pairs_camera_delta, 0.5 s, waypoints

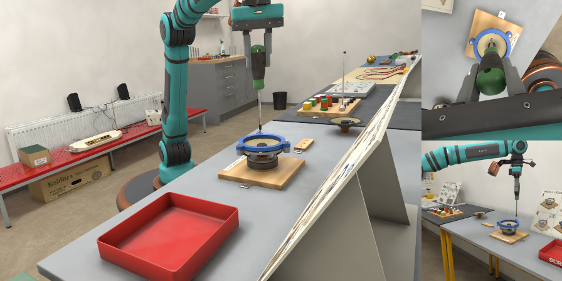R 110 -182 723, 8 95 30, -100 7 3, 32. Camera 346, -8 -95 -30

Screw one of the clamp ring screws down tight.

position x=+66 y=+11 z=+11 rotation rx=-1.1 ry=-8.6 rz=-2.7 grip=-10
